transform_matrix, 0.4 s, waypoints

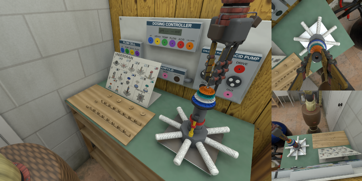R 578 -396 355, 0 1 -100, -75 -67 0, 27. Base. Camera 112 -348 571, 73 39 -56, 45 -89 -3
matrix: 0.666 -0.746 -0.002 0.578 -0.746 -0.666 0.006 -0.396 -0.006 -0.003 -1.000 0.355; gripper: 0.027
base: 0.000 0.000 0.000

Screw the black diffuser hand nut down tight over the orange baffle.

matrix: 0.660 -0.752 0.002 0.577 -0.752 -0.660 -0.008 -0.395 0.007 0.004 -1.000 0.341; gripper: 0.020
